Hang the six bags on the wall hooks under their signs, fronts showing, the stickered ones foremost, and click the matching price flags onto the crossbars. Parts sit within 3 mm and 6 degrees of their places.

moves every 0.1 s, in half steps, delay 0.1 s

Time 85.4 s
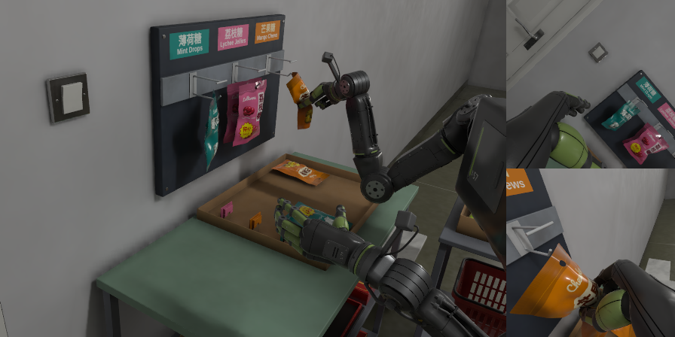C524 R541592597429564529535497594009t515533625i515573626m507543572r490541564l479539558e591630541 L533601441485497599598511515096t515512623i521394624m504394625r487393622l472396602e625646374

R491492511496504501500
hold
hold
hold
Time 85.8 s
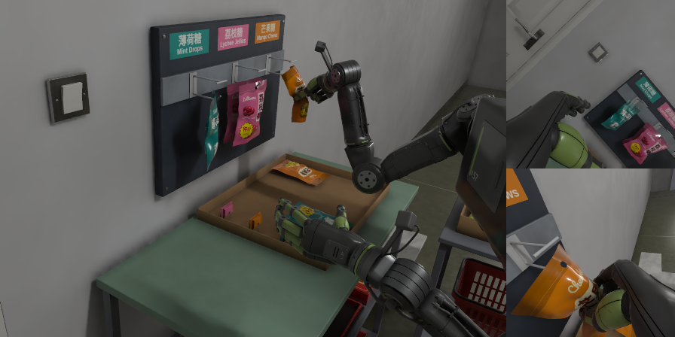C524 R539591599429565529539500592009t515533625i515573626m507543572r490541564l479539558e590628541 L533601441485497599598511515096t515512623i521394624m504394625r487393622l472396602e625646374

hold
hold
R504498499
hold
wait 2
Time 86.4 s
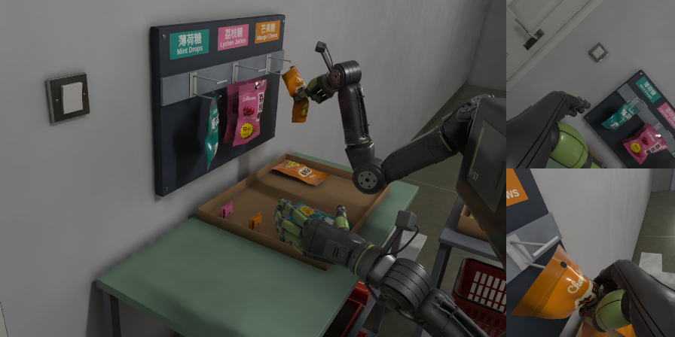C524 R539591598429565529538500592009t515533625i515573626m507543572r490541564l479539558e590628541 L533601441485497599598511515096t515512623i521394624m504394625r487393622l472396602e625646374

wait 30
R499498504502506499500
R494500508502512499500
R490502509502514499500
R488504510504514501500
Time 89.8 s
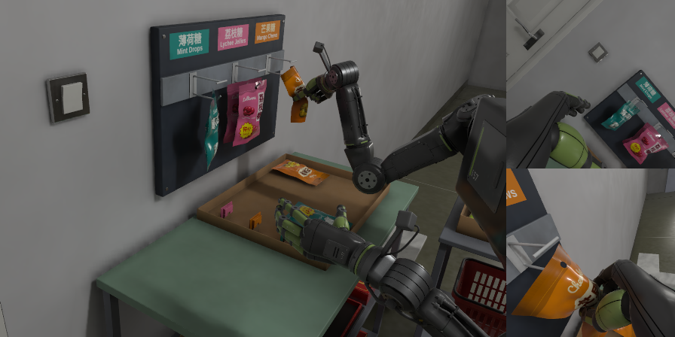C524 R539591600431565533542499591009t515533625i515573626m507543572r490541564l479539558e589628541 L533601441485497599598511515096t515512623i521394624m504394625r487393622l472396602e625646374

R490506509
R492508507500502500500
R492508507
R491508505
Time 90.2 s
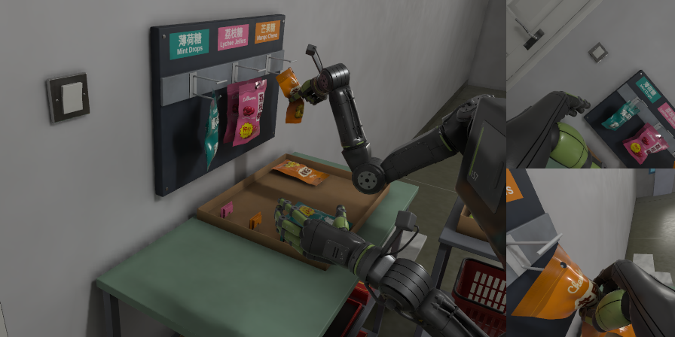C524 R536593602433564538548498588009t515533625i515573626m507543572r490541564l479539558e589628540 L533601441485497599598511515096t515512623i521394624m504394625r487393622l472396602e625646374

R493508504501502502500
R493508504
R491508505501500504500
R489508505499500504500
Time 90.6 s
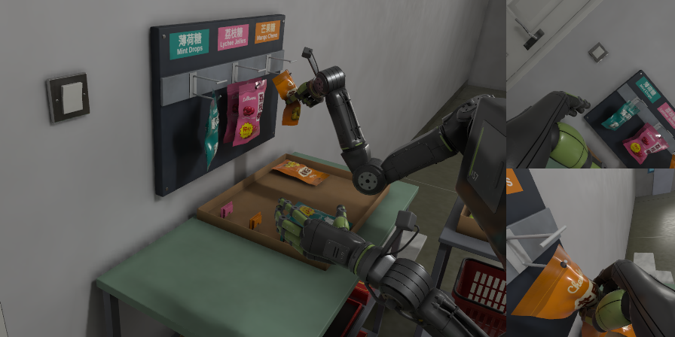C524 R534595603433564538549498587009t515533625i515573626m507543572r490541564l479539558e590629540 L533601441485497599598511515096t515512623i521394624m504394625r487393622l472396602e625646374

R483506507500504508500e504502507
R482506508501506510500e508502512
R485506507501504510500e508502512
R489502504500502508500e507502510
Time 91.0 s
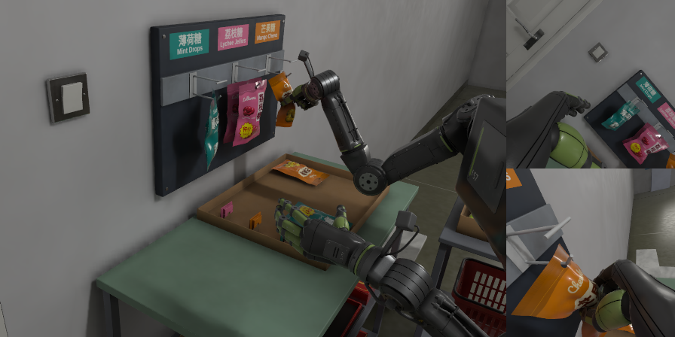C524 R530598605431560540551501586009t515533625i515573626m507543572r490541564l479539558e591629541 L533601441485497599598511515096t515512623i521394624m504394625r487393622l472396602e625646374

R496500501
hold
hold
hold
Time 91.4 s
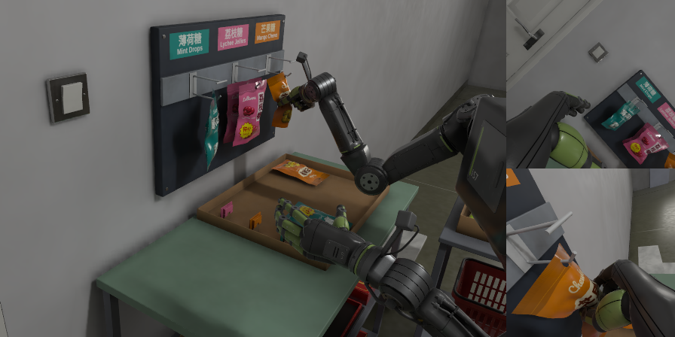C524 R528598606429557541552502586009t515533625i515573626m507543572r490541564l479539558e592630542 L533601441485497599598511515096t515512623i521394624m504394625r487393622l472396602e625646374

hold
hold
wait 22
Rt500499500i500501500r500500501l500500501
Rt499483502i499513501m500500501
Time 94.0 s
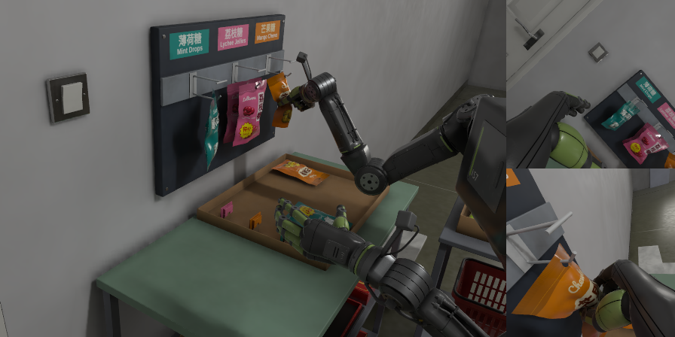C524 R528598606429557541551502586009t515533625i515573626m507543572r490541564l479539558e592630542 L533601441485497599598511515096t515512623i521394624m504394625r487393622l472396602e625646374

Rt500463501i500527500m500500502r500500502l500500502
Rt501459498i501529498
Rt501471496
hold
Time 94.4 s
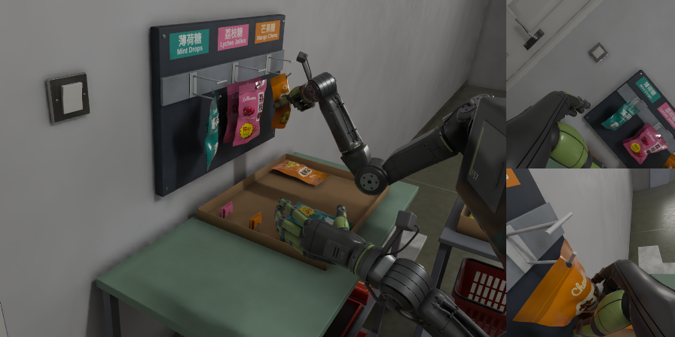C524 R528598606429557541551502586055t515501626i515598626m507543573r490541566l479539559e592630542 L533601441485497599598511515096t515512623i521394624m504394625r487393622l472396602e625646374

Ri500503499
hold
hold
hold
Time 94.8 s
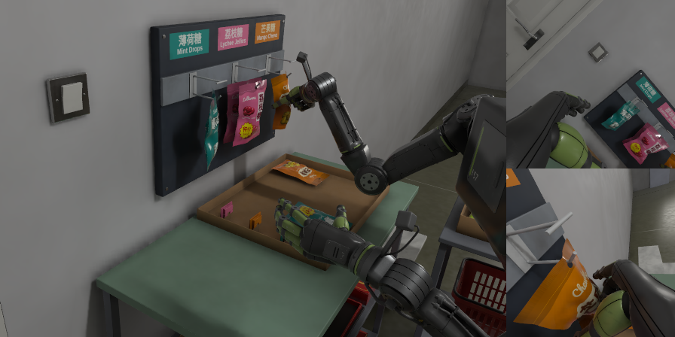C524 R528598606429557541551502586071t515488623i515605624m507543574r490541566l479539560e592630542 L533601441485497599598511515096t515512623i521394624m504394625r487393622l472396602e625646374

hold
R507498496
R512498492
R521498487
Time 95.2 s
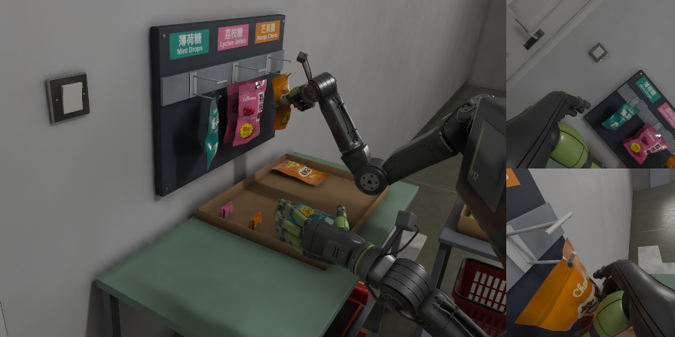C524 R528598605429557541551502586072t515488623i515606624m507543574r490541566l479539560e592630542 L533601441485497599598511515096t515512623i521394624m504394625r487393622l472396602e625646374

R530498482
R539500477
R547504475501498497500
R548508481507490487500
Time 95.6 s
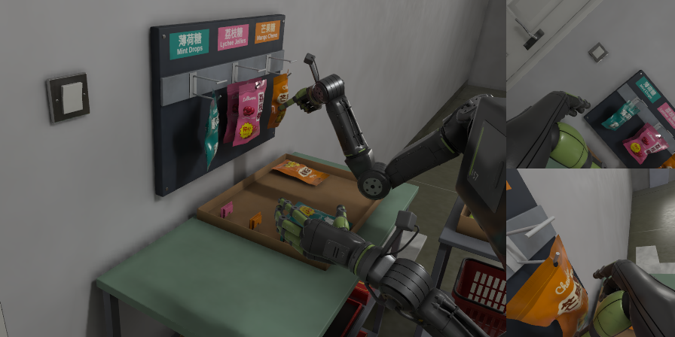C524 R535599601429557541551502586072t515488623i515606624m507543574r490541566l479539560e596634540 L533601441485497599598511515096t515512623i521394624m504394625r487393622l472396602e625646374

R550514491511482476500e548526525
R550522512511472463500
R547532531508464451500
R544536541505460448500
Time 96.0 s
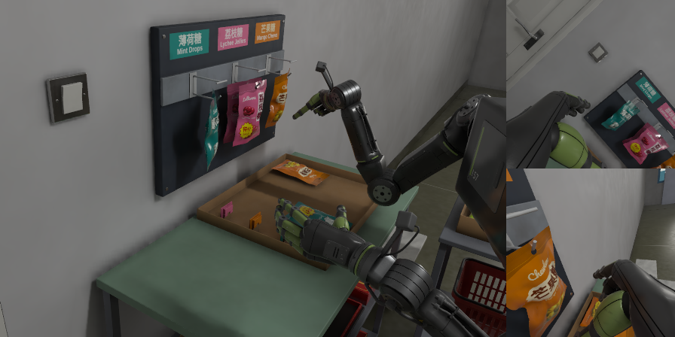C524 R546603601437569534535486593072t515488623i515606624m507543574r490541566l479539560e607639548 L533601441485497599598511515096t515512623i521394624m504394625r487393622l472396602e625646374

R540538540500456448500
R535540537497452451500
R530538535494450454500e545486557
R527540531493446458500e544484553
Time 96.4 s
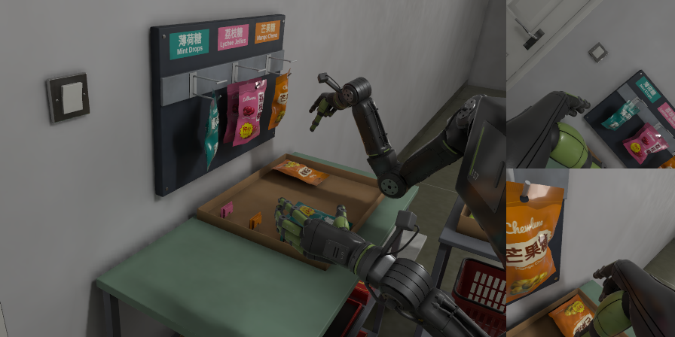C524 R555613609459590516494480598072t515488623i515606624m507543574r490541566l479539560e617637560 L533601441485497599598511515096t515512623i521394624m504394625r487393622l472396602e625646374

R524544530494442462500e543486545
R521550533497440465500e545486538
R518554538501440468500
R517556534502438474500
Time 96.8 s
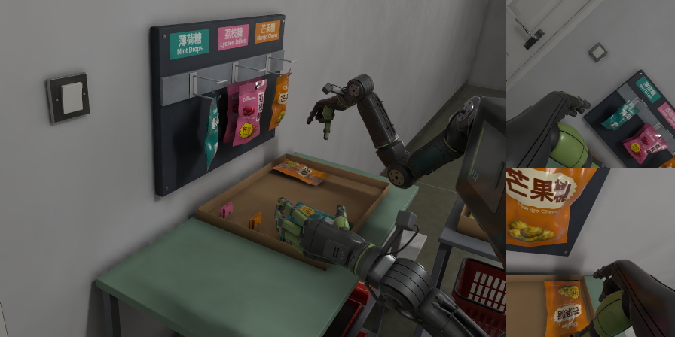C524 R560625616483599501448491585072t515488623i515606624m507543574r490541566l479539560e627633569 L533601441485497599598511515096t515512623i521394624m504394625r487393622l472396602e625646374

R515554529504436480500
R512552524507434483500
R508550520506432486500
R506548519507432487500
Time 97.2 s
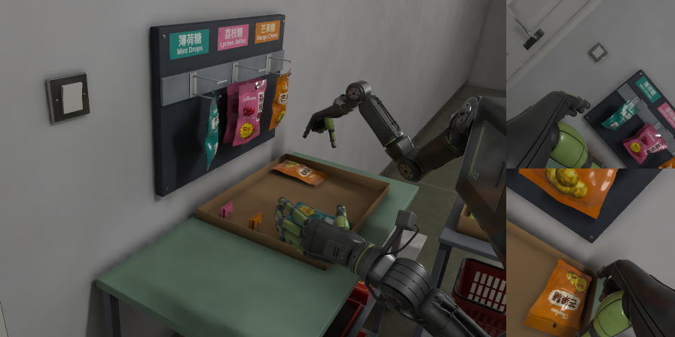C524 R564637622500600500413499550072t515488623i515606624m507543574r490541566l479539560e635630575 L533601441485497599598511515096t515512623i521394624m504394625r487393622l472396602e625646374

R504544520507432489500
R504540513512432492500
R502532508516434497500
R494522500516434505500
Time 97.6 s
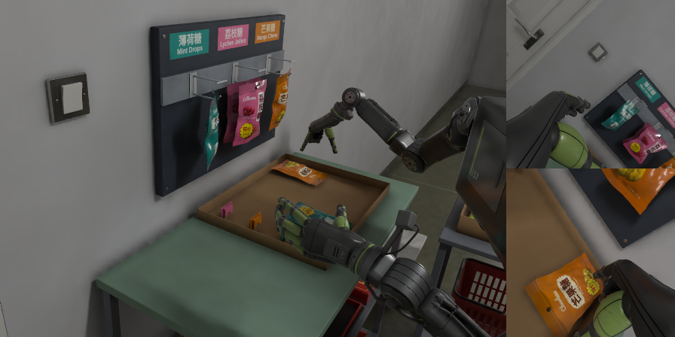C524 R564646626505600507400505507072t515488623i515606624m507543574r490541566l479539560e637625579 L533601441485497599598511515096t515512623i521394624m504394625r487393622l472396602e625646374

R484510495515434514500
R479502492515436521500
R475498493515436522500
R475496495519436521500
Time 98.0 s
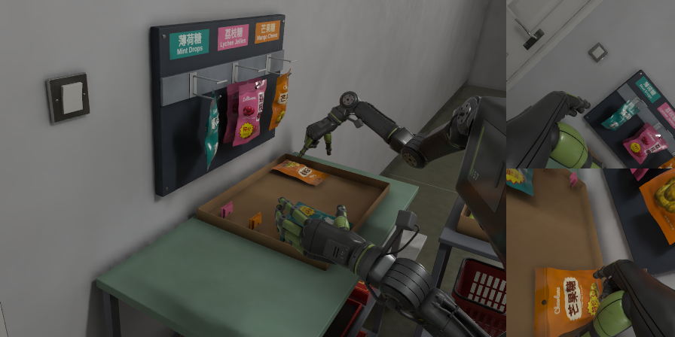C524 R560650626490598518409498459072t515488623i515606624m507543574r490541566l479539560e636623581 L533601441485497599598511515096t515512623i521394624m504394625r487393622l472396602e625646374

R476496497521438519500
R476504503521444512500
R476514512517452507500
R483522512511468503500
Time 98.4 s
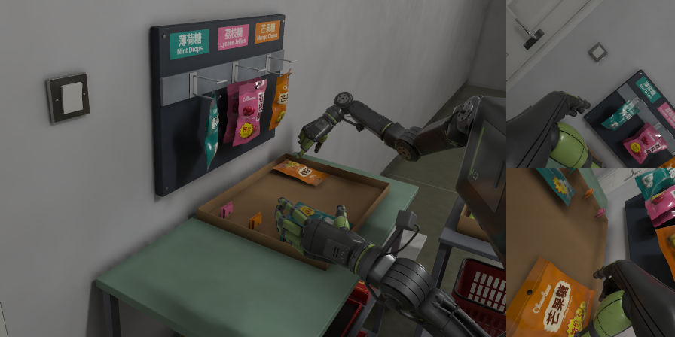C524 R553651627466592522441497419072t515488623i515606624m507543574r490541566l479539560e627615584 L533601441485497599598511515096t515512623i521394624m504394625r487393622l472396602e625646374

R488522510504484501500
R495512504
R500500500
hold
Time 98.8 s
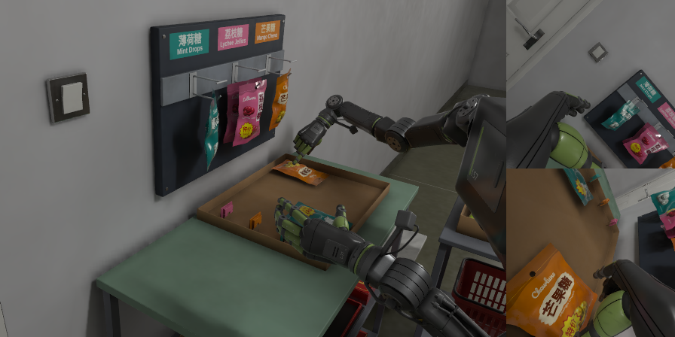C524 R550655629463591520450499413072t515488623i515606624m507543574r490541566l479539560e623612585 L533601441485497599598511515096t515512623i521394624m504394625r487393622l472396602e625646374

hold
R499512498
R497526499
R495540497502500499500
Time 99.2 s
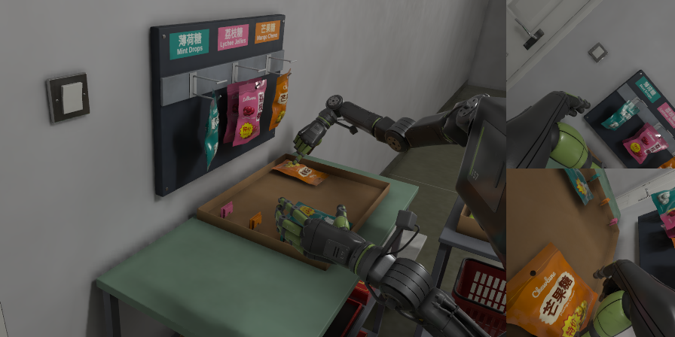C524 R550657629463591520450499413072t515488623i515606624m507543574r490541566l479539560e621612584 L533601441485497599598511515096t515512623i521394624m504394625r487393622l472396602e625646374

R495546497
R499542496
R501532497
R502520499
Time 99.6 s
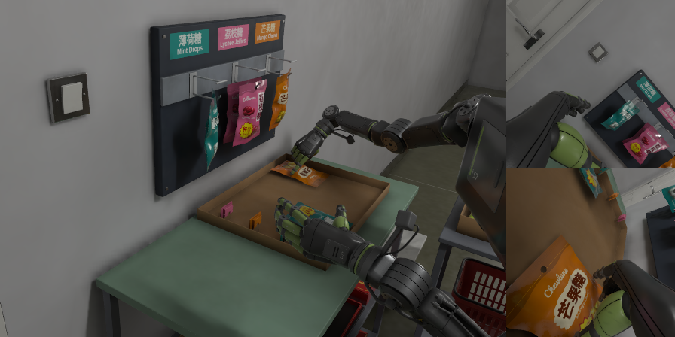C524 R549666629464591521450500413072t515488623i515606624m507543574r490541566l479539560e619613583 L533601441485497599598511515096t515512623i521394624m504394625r487393622l472396602e625646374

R501512497
R501506497
hold
hold
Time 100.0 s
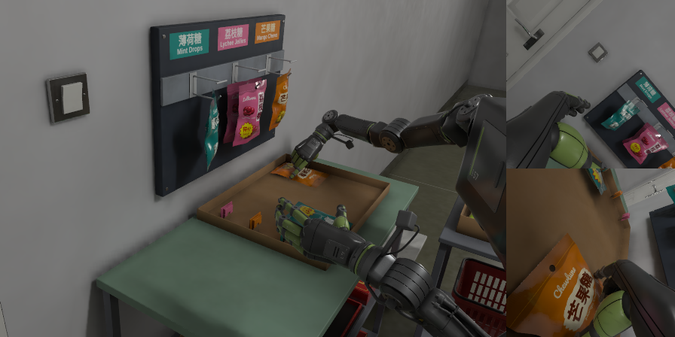C524 R549669629463591521450500413072t515487623i515606623m507543574r490541566l479539560e617612583 L533601441485497599598511515096t515512623i521394624m504394625r487393622l472396602e625646374

Rt500506502i500494502
Rt500512502i500488502
hold
Rt501513501i501486501
Rt501511500i501486501
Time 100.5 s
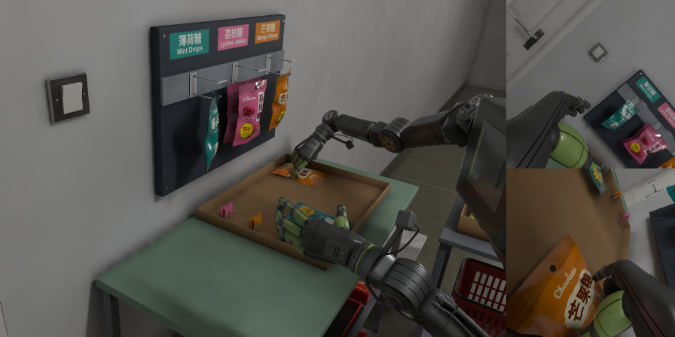C524 R549669629463591521450500413060t514496624i514598625m507543574r490541566l479539560e617612583 L533601441485497599598511515096t515512623i521394624m504394625r487393622l472396602e625646374

Rt501511500i501486501
Rt501511500i501500500
Rt500513500
Rt500513500i501503500
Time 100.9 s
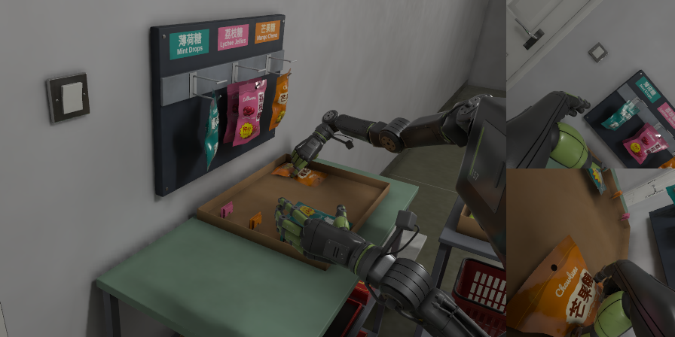C524 R548669629463590521450500413048t515504624i514591625m507543574r490541566l479539560e617612583 L533601441485497599598511515096t515512623i521394624m504394625r487393622l472396602e625646374

Rt500512500
Rt500501500i500497501
Rt501505500i501488501m500500499r500500499l500500499
Rt501513498i501481500m500500497r500500497l500500497
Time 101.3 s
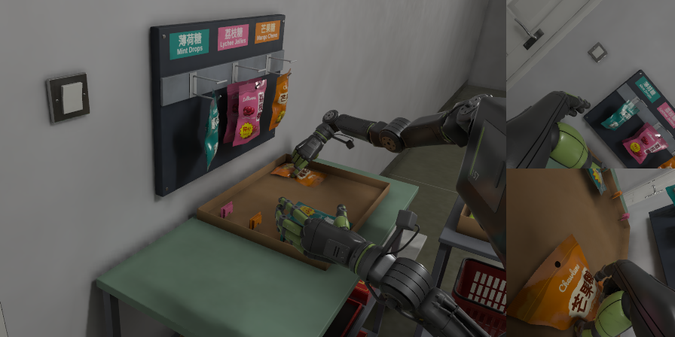C524 R549669629463591521450500413042t515512625i514593625m507543574r490541566l479539560e617612583 L533601441485497599598511515096t515512623i521394624m504394625r487393622l472396602e625646374

Rt501520497i502476499l501500497
Rt501519497i502477499m500500497r500500497
Rt501517497i502478498m500500497r500500497l501501498
Rt501514497i502479497m500500497l500500498
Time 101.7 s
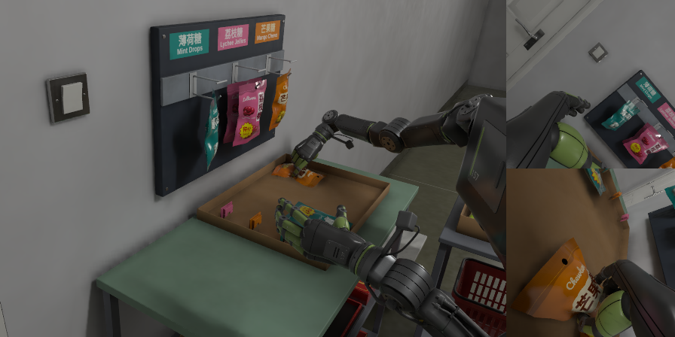C524 R548669628463590521450499413019t516527623i515579625m507544570r490541562l479539557e617612583 L533601441485497599598511515096t515512623i521394624m504394625r487393622l472396602e625646374

Rt501514497i503481496m500500497r500500497l500500498
Rt500510498i502485497m500500497l500500498
Rt500505500i501492499m500500497r500501497l500501498
Rt499500501i500497500m500500497l500501498
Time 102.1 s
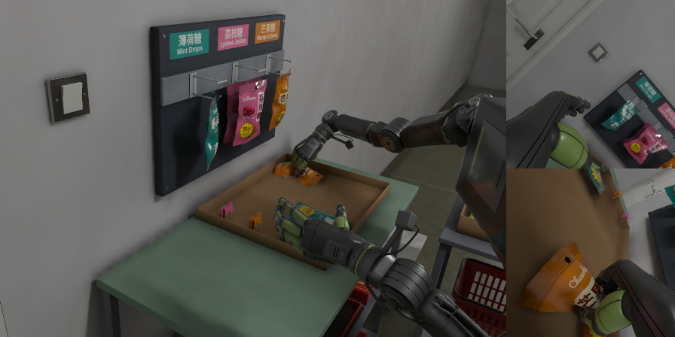C524 R548669629463590521450499413003t516536622i516566624m507544566r490541559l479540554e617612583 L533601441485497599598511515096t515512623i521394624m504394625r487393622l472396602e625646374

Rt499499501i500498500m500501498r500501498l500501498
Rt499499501i500498500r499501499
Ri501499500m500500501r500501500l500500501
Rt499497501i500502501m500500503r500500502
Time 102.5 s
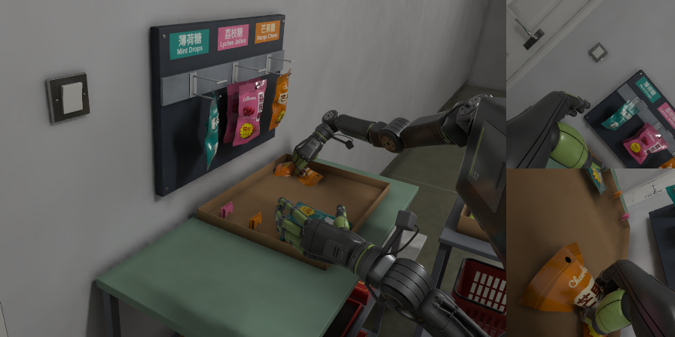C524 R548669629463590521450500413007t515534623i515567624m507545564r490542557l478541552e617612583 L533601441485497599598511515096t515512623i521394624m504394625r487393622l472396602e625646374

Rt500498501m500499505r500499504l501499504
Rm500499505r500499505l501499504
R502498499m500500505r500499504
R502492499i501498500l500499502
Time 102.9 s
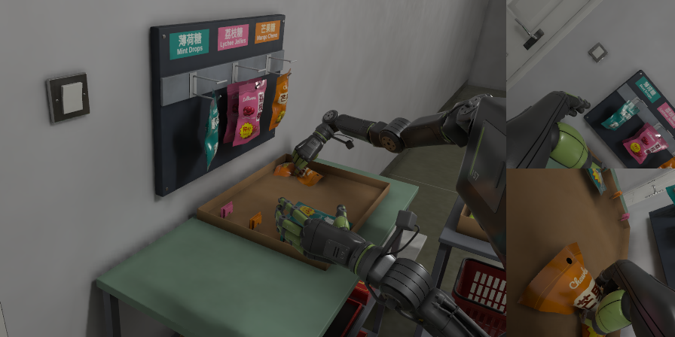C524 R549669629463591521450500413011t515531624i515571625m507543569r490541562l479540556e617612583 L533601441485497599598511515096t515512623i521394624m504394625r487393622l472396602e625646374

R502482499
R501472497r500500501
R501460497
R501452497m500500501
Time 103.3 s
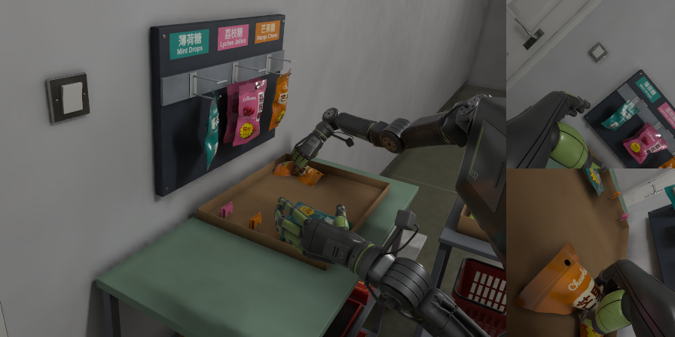C524 R549666629464591521450500413012t515530625i515570626m507544571r490541564l478539557e619613583 L533601441485497599598511515096t515512623i521394624m504394625r487393622l472396602e625646374

R501452497
R501458497
R502470499
R502478499
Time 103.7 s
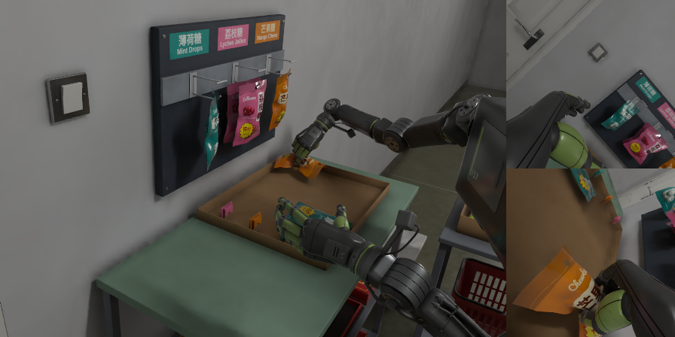C524 R549658629464591521450500413012t515530625i515570626m507544572r490541564l478539557e621612584 L533601441485497599598511515096t515512623i521394624m504394625r487393622l472396602e625646374

hold
hold
hold
R508484491500504500500
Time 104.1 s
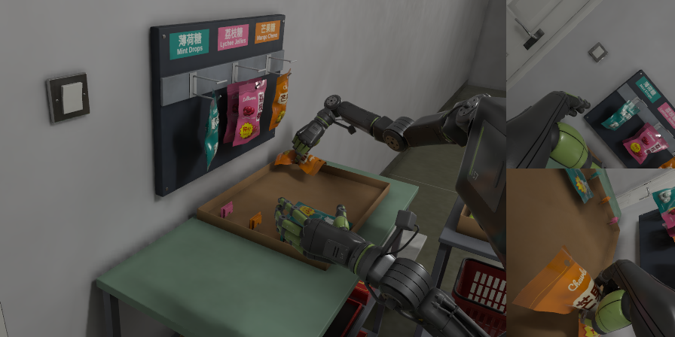C524 R549655629464591521450500413012t515530625i515570626m507544572r490541564l478539557e621611585 L533601441485497599598511515096t515512623i521394624m504394625r487393622l472396602e625646374

R515472487501508502500
R521466485499518503500
R525468486496532501500
R533476492496550499500e557548480
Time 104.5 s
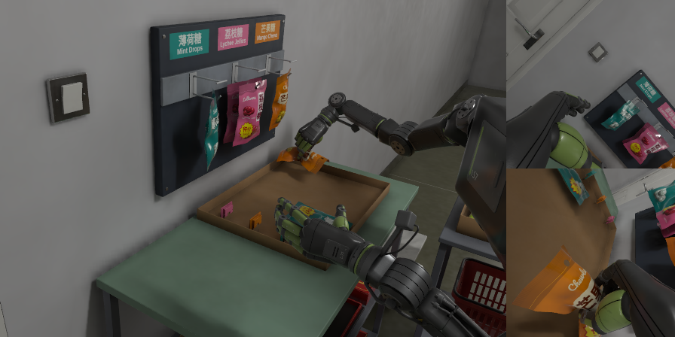C524 R551651627465591524444500417012t515530625i515570626m507544572r490541564l478539557e628616584 L533601441485497599598511515096t515512623i521394624m504394625r487393622l472396602e625646374

R540484500493562498500
R545488505491570497500
R548486506491572497500
R541476504485568505500
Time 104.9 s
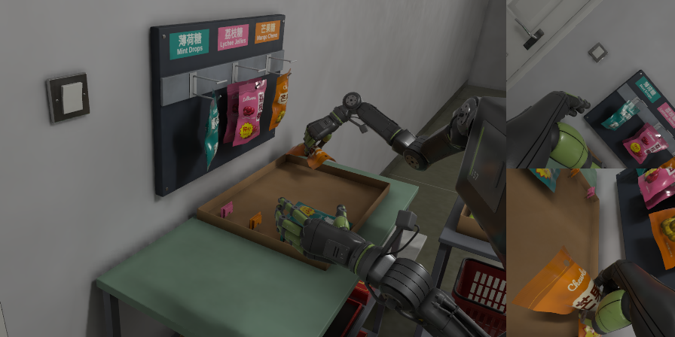C524 R562647628481593532410497456011t515530625i515570626m507544572r490541564l478539557e642627578 L533601441485497599598511515096t515512623i521394624m504394625r487393622l472396602e625646374

R534462500478564515500
R527450494474562525500e501536464
R523442487475562529500e493540458
R524436476479562532500e491542450
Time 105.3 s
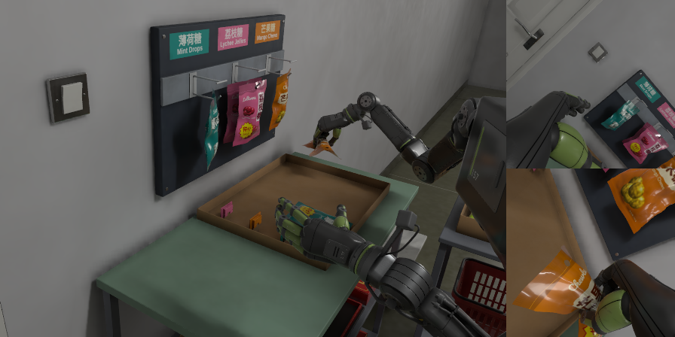C524 R569641628484595525401484498012t515530625i515570626m507544572r490541564l478539557e644633572 L533601441485497599598511515096t515512623i521394624m504394625r487393622l472396602e625646374

R525434465480560536500e485542446
R519436461478560536500e473538446
R510438459475558533500e457528451
R501436456471556534500e442520455
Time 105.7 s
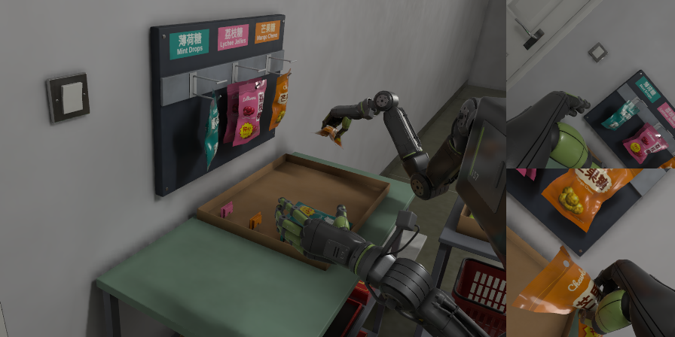C524 R573627622469593520419463546012t515530625i515570626m507544572r490541564l478539557e641642561 L533601441485497599598511515096t515512623i521394624m504394625r487393622l472396602e625646374

R495436449470556537500
R487436445470554539500
R480434443472554538500
R472444450473554536500
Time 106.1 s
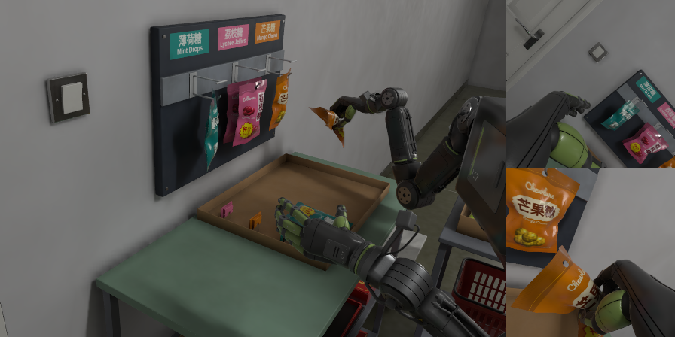C524 R572613611452586517458460582012t515530625i515570626m507544572r490541564l478539557e626645551 L533601441485497599598511515096t515512623i521394624m504394625r487393622l472396602e625646374

R464456459475554533500
R453460462478548530500e433480467
R441458464479542527500e442476481
R431458467481536527500e444468496
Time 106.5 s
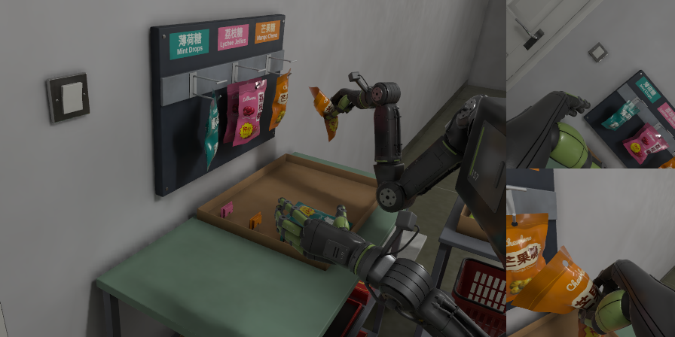C524 R563603602438575523503473596012t515530625i515570626m507544572r490541564l478539557e609642541 L533601441485497599598511515096t515512623i521394624m504394625r487393622l472396602e625646374

R424456471481532525500e437462493
R426460483480528523500
R431466494479522519500
R451478505485514513500
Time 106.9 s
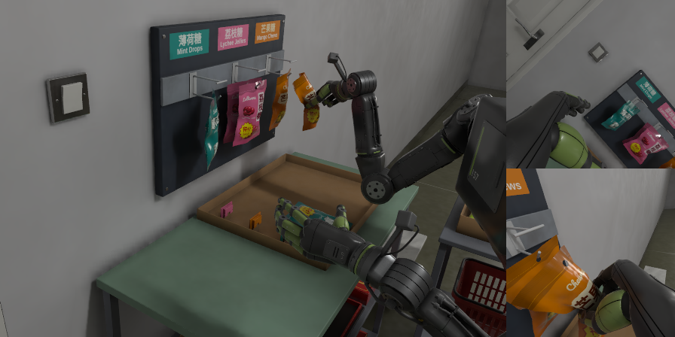C524 R544593597430566529532493594012t515530625i515570626m507544572r490541564l478539557e591631537 L533601441485497599598511515096t515512623i521394624m504394625r487393622l472396602e625646374

R472484511494508506500
R490492509497504503500
hold
hold
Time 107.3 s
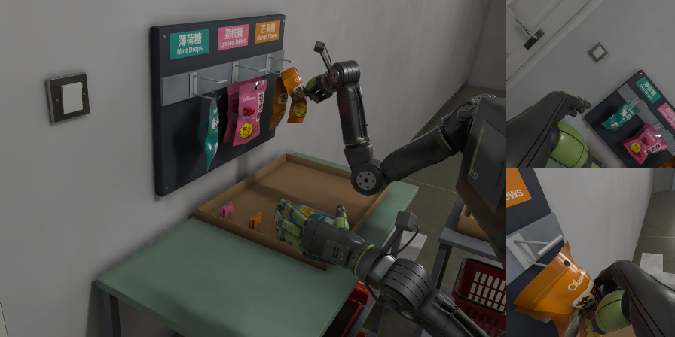C524 R538591598429564529538500592012t515530625i515570626m507544572r490541564l478539557e588627537 L533601441485497599598511515096t515512623i521394624m504394625r487393622l472396602e625646374

hold
hold
hold
hold
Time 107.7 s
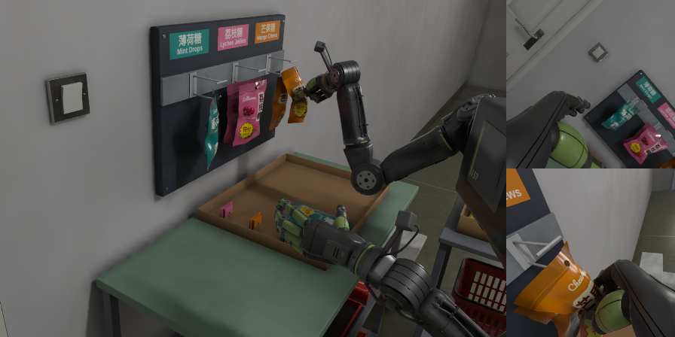C524 R538591598429564529538500593012t515530625i515570626m507544572r490541564l478539557e588628537 L533601441485497599598511515096t515512623i521394624m504394625r487393622l472396602e625646374

hold
R502496499
hold
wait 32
R498498501502508499500
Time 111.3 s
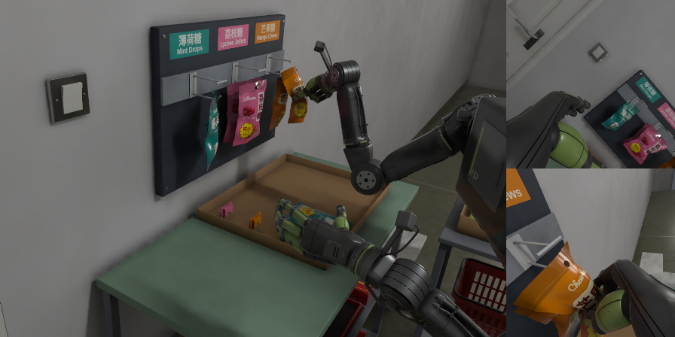C524 R538591598429564529538500593012t515530625i515570626m507544572r490541564l478539557e588627537 L533601441485497599598511515096t515512623i521394624m504394625r487393622l472396602e625646374

R495498504504514499500
R491500505504514499500
R491502505504514499500
R489506505
